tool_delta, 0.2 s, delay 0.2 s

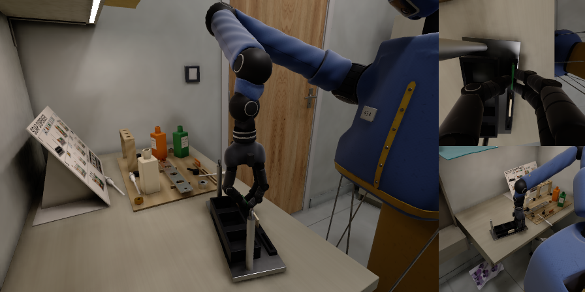R 73 353 582, 5 100 0, 97 -4 25, 0, tips 0 -10 175, 15 11 177, -15 10 177. Base. Camera 401, 0 31 95, 100 0 0

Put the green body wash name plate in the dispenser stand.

R500501494500500500505t500496500i500504500m500504500 B500500500
